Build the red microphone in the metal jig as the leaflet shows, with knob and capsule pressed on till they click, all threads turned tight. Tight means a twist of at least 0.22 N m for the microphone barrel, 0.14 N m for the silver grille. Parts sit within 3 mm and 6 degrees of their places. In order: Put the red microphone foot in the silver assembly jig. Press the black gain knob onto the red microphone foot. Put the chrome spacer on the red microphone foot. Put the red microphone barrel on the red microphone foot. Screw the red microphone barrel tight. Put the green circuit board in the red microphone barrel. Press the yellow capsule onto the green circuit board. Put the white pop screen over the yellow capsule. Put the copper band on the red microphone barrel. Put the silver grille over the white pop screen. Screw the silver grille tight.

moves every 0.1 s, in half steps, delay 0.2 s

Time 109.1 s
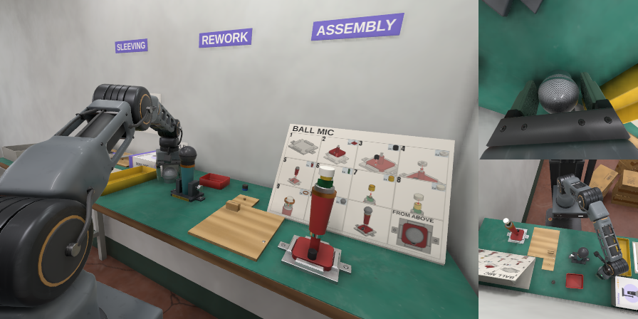C514 R435582456500600500409500459071e436511374

R500500500500500500460
R500500500500500500460
R500500500500500500460
R500500500500500500460
R500500500500500500490
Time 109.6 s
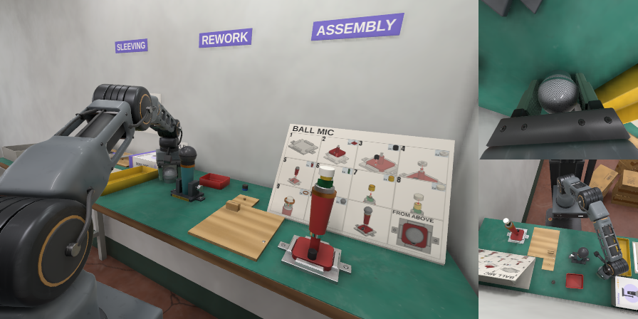C514 R435582456500600500409500459057e436511374

R500500500500500500490
R500500500500500500490
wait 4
R500480500
R502456499
R505424496
R510402493
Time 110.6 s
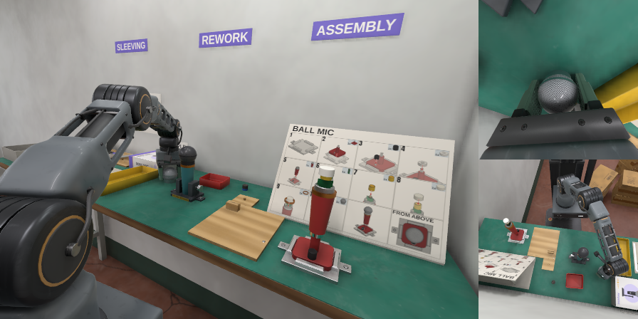C514 R435580456500600500409500459056e436510373

R518390487
R530392478
R541400470500504500500
R553408461500506500500
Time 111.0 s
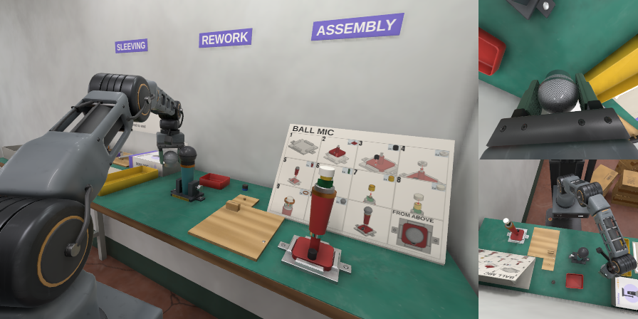C514 R437560455500600500409500459056e438503369

R565420453498510501500
R573430447498512501500
R580446444499514498500
R585454440499514498500
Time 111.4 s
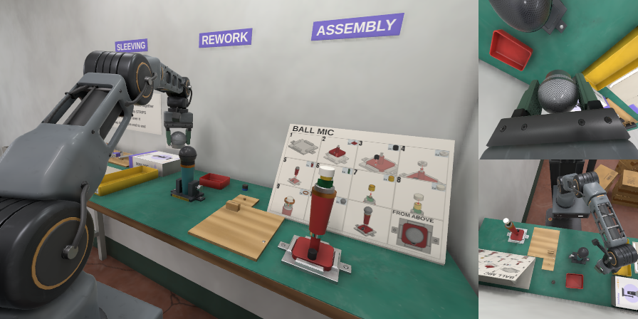C514 R449542446499600500407499464056e443494360

R588464438500514500500
R589472436500512500500
R589476434500512500500
R588478432499512498500
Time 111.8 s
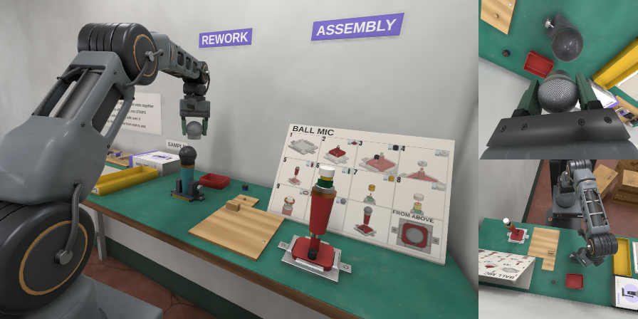C514 R464533436500600500404500472056e447487352

R587480430499512498500
R585482426497512499500
R585484425498512501500
R582488424500512500500
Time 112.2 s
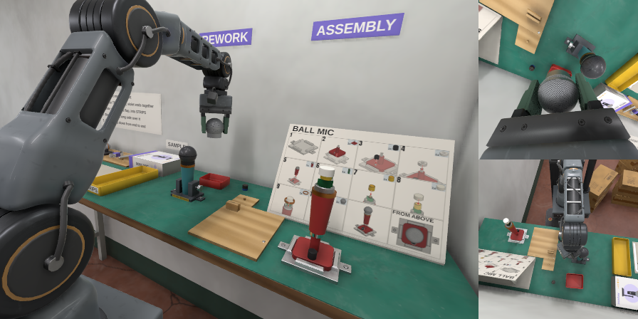C514 R485528420500600500402500482056e453480340

R580490420500514500500
R579490418499514498500
R579492418499512498500
R577494417499512498500
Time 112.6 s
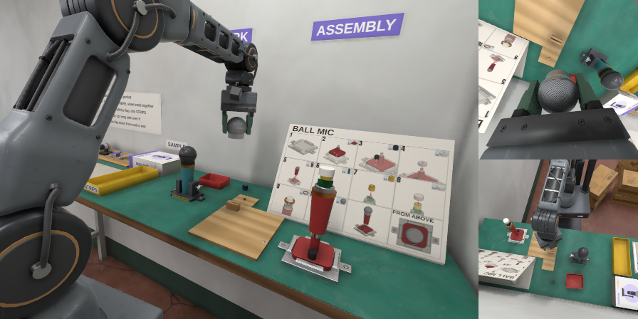C514 R502526404499600500400499491056e456477331

R573498414500512500500
R572498413500512500500
R571500413497512499500
R571500413497510499500
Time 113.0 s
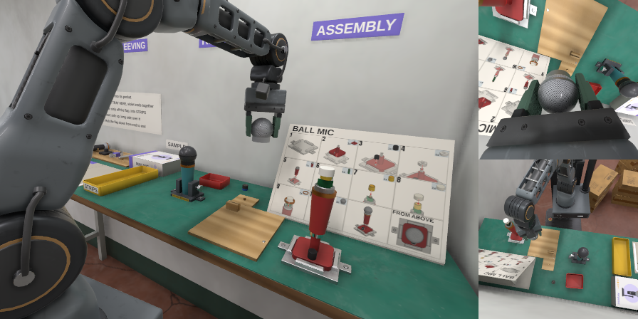C514 R516525388500600501400500499056e458476326

R571500413500510500500
R571500413500512500500
R564502423499512498500
R556504433497510499500
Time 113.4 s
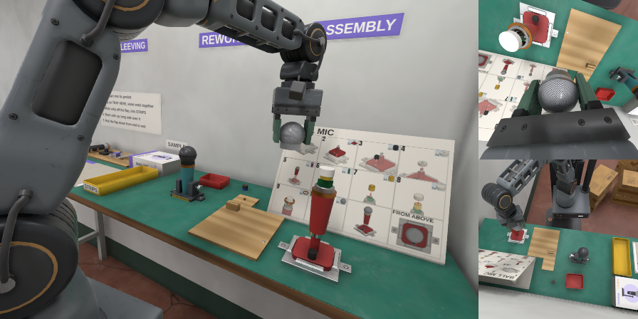C514 R533525368499600501400499507056e462476320

R541508451
R527520468500504500500
R513540485
R504556494
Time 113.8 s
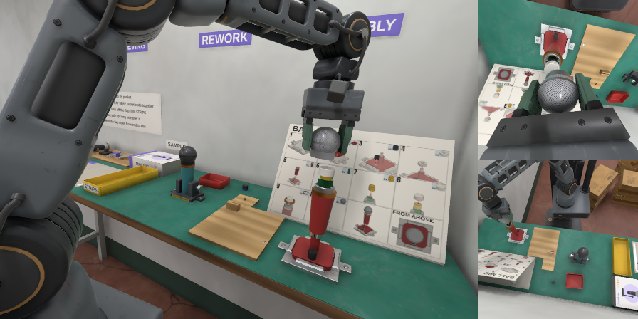C514 R543526355500600500401500513056e467477319

R500552500
R500538500
R500518500
hold
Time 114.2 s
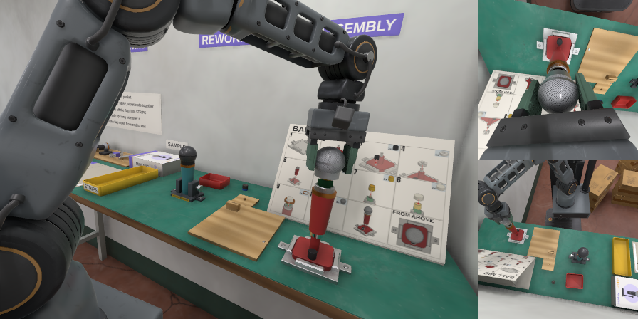C514 R545536354500600500401500514056e467478319

hold
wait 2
R498502501
R498506501
R498510501
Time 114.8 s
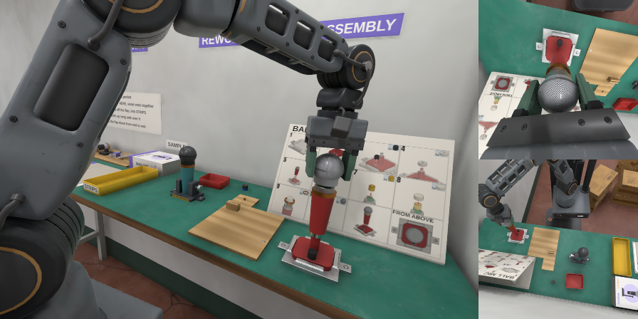C514 R545538354500600500401500514056e467478319

R500512500
R500512500
R500512500
R500500500
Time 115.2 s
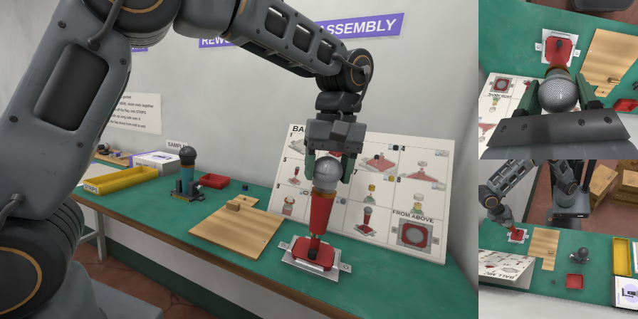C514 R544540354500600500401500514056e468478319

hold
hold
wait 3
R500500500500504500500
R500500500500522500500
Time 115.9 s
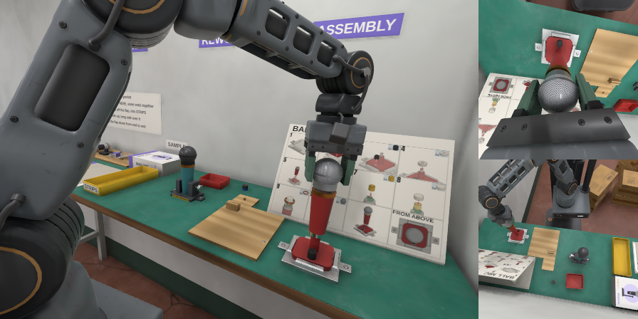C514 R544540354500600500401500514056e468478319

R500500500500544500500
R498500501500572500500
R500500500500596500500
R500500500500606500500
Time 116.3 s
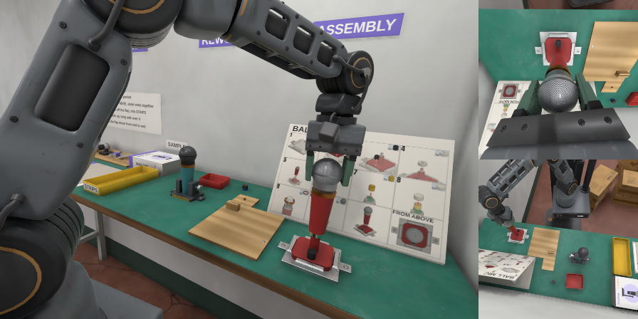C514 R544540354500600500409500543056e468478319

R500500500500606500500
R500500500500606500500
R500500500502608499500
R500500500502608499500
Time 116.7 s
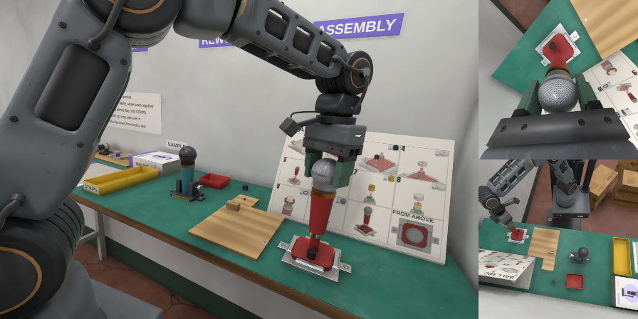C514 R544540354500600500464500593056e468478319

R500500500502608499500
R498500501503608501500
R498500501503608501500
R500502500502608499500
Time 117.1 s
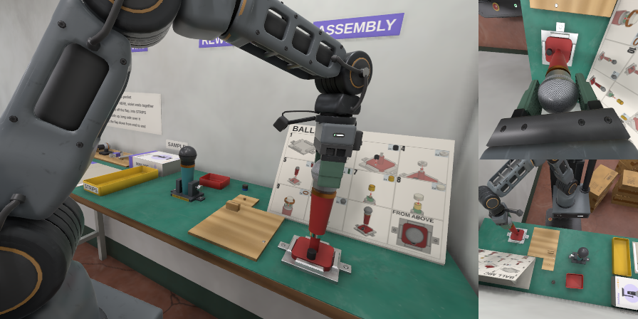C514 R544540354500600500539500592056e467478319

R500502500502608499500
R500502500502608499500
R500502500502610499500
R500502500502608499500
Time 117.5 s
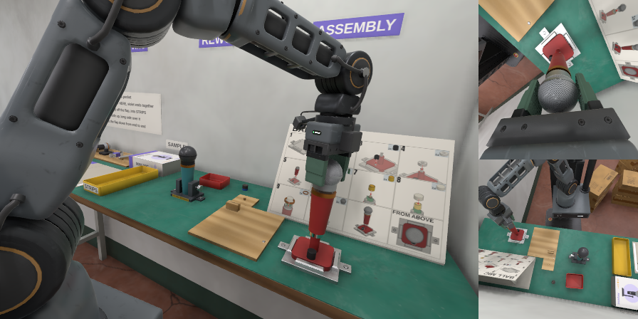C514 R544540354500600500588500547056e467478319

R500502500502608499500
R500502500502610499500
R500502500500606500511
R498502501500586500500
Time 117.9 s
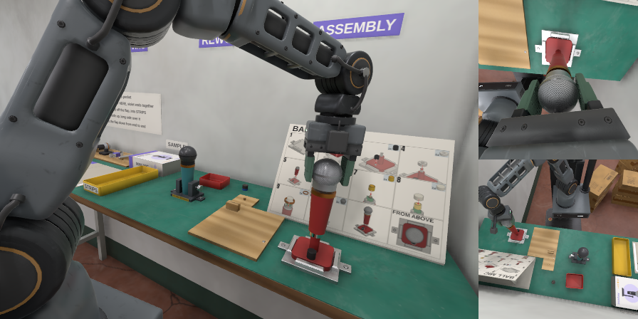C514 R544540354500600500593500462056e467478319

R497502499500564500500
R497502499500534500500
R500502500500510500500
R500502500500478500500
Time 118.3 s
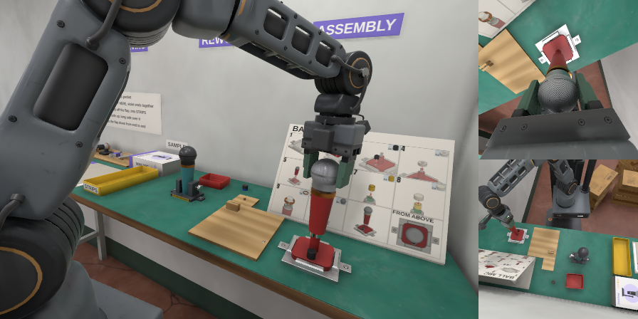C514 R544540354500600500565500424066e467478319

R500500500500452500500
R500500500500422500500
R500498500500398500500
R500500500498388501500
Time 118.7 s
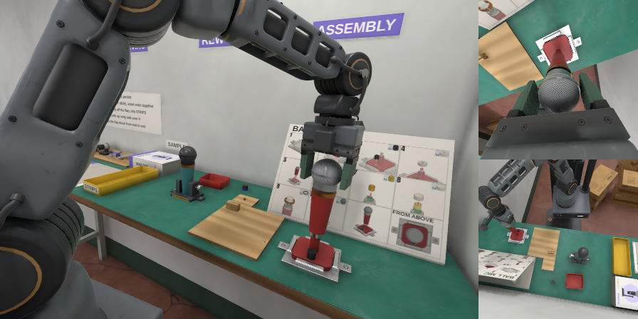C514 R544541354500600500585500447067e467478319

R500500500499386498500
R500500500499384498500
R500498500500384500500
R500500500498386501500
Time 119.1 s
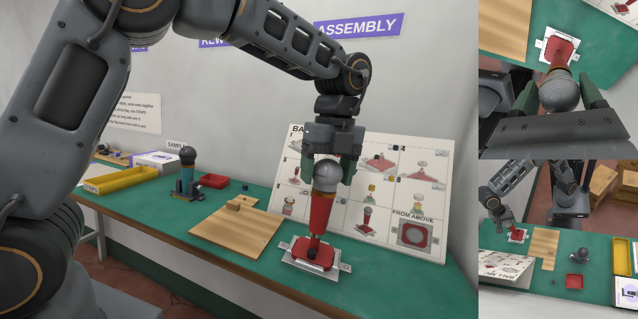C514 R544541354500600500597500525067e467477318

R500502500498386501500
R500500500500384500500
R500500500500384500500
R500500500499386498500
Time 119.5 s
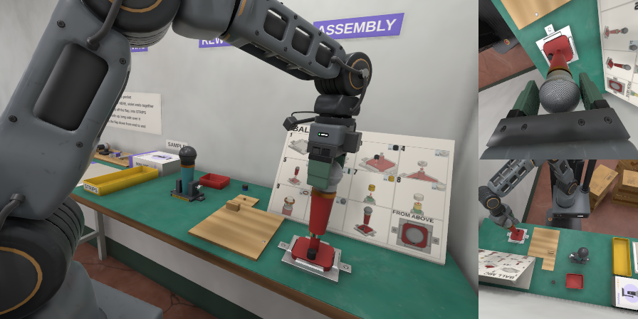C514 R544541354500600500548500588067e467478319

R500500500499386498500
R500500500498384501500
R500500500498386501500
R500500500500386500500
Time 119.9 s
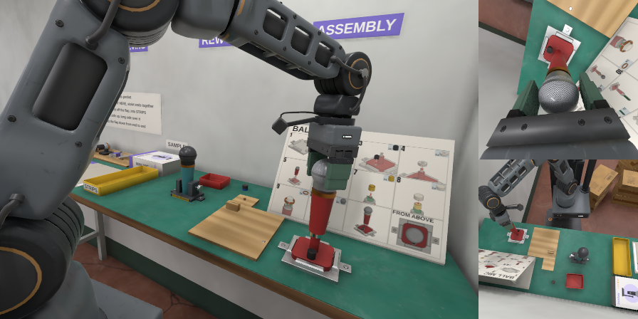C514 R544541354500600500468500595067e467478319

R500498500499386498500
R500500500499386498500
R500500500498384501500
R500500500498386501500
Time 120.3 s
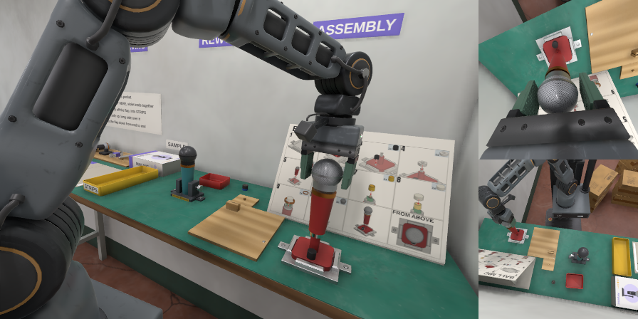C514 R544541354500600500409500541067e467478319

R500500500500386500500
R500500500499386498500
R500500500499386498500
R500500500500386500500
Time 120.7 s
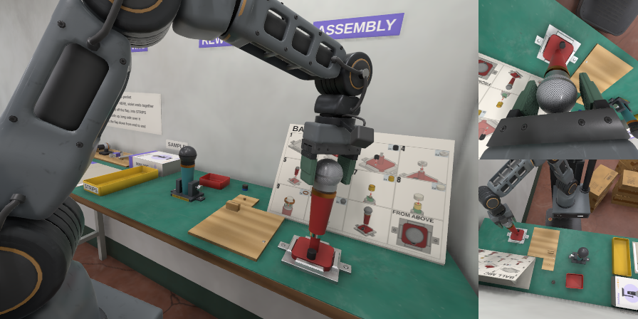C514 R544541354500600500408500462067e467478319

R500500500498386501500
R500500500497386499500
R500500500500390500500
R500500500500408500500
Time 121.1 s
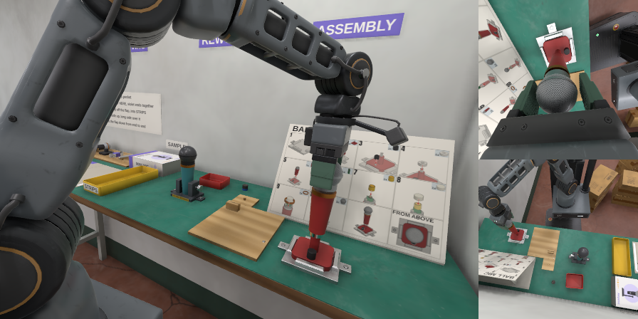C514 R544541354500600500456500410067e467478319

R500500500500432500500
R498500501500462500500
hold
hold
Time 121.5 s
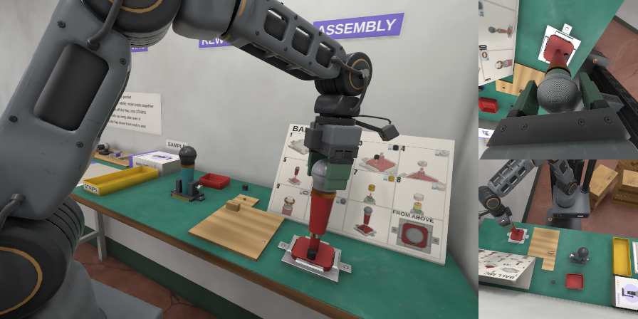C514 R544541354500600500515500401067e467478319

R500500500500502500460
R500500500500500500460
R500500500500500500460
R500500500500500500460
R502500499500500500460
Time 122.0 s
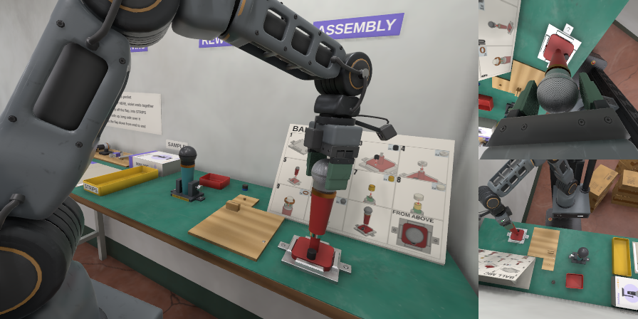C514 R544541354500600500516500401063e467478319

R500500500500500500490
R500500500500500500490
R500500500500500500490
hold
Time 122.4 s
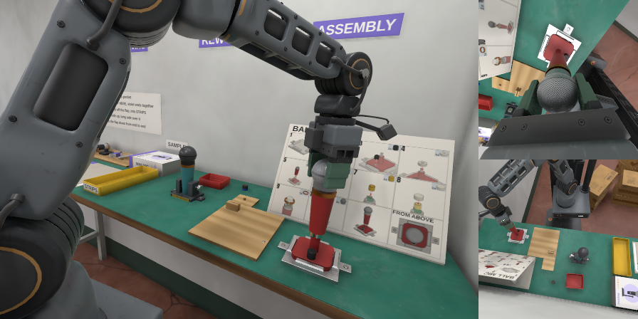C514 R544541354500600500516500401055e467478319

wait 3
R500500500500524500500
R500500500500550500500
R500500500500578500500
R500500500500600500500
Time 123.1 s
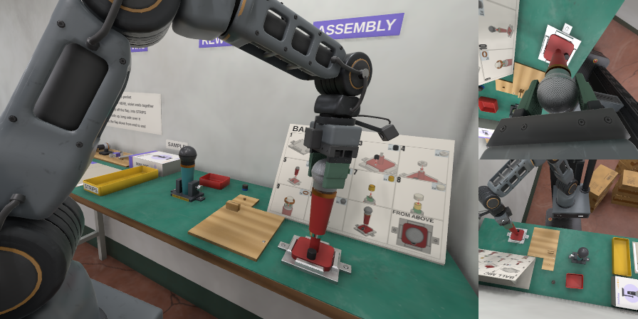C514 R544541354500600500505500400055e467478319

R500500500500612500500
R500500500500616500500
R499500498500616500500
R499500498501614502500
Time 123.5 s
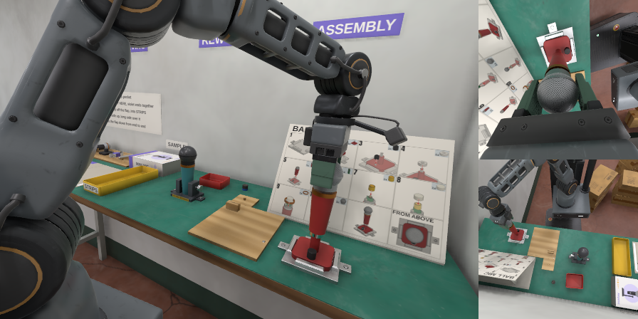C514 R544541354500600500431500428055e467478319

R499500498501616502500
R500500500501616502500
R500500500501614502500
R500500500500614500500
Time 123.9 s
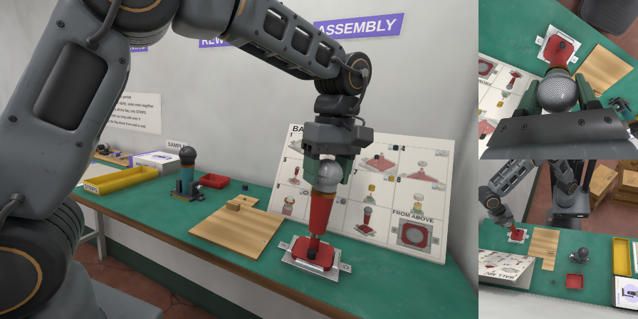C514 R544541354500600500400500501055e467478319

R500500500500614500500
R500502500502614499500
R500502500502614499500
R497502499500616500500
